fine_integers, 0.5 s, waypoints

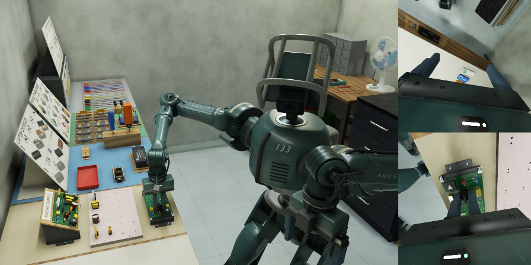R 374 -289 34, 0 0 -100, 96 -29 0, 17. L 350 366 317, 0 0 -100, 0 100 0, 110. Base. Camera 869 710 865, -51 -75 -43, -83 56 0
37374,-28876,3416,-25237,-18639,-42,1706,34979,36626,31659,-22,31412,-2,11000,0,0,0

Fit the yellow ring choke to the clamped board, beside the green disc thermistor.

37373,-28871,3307,-25242,-18644,-45,3206,34976,36619,31661,-17,31414,-4,11000,16,4,1
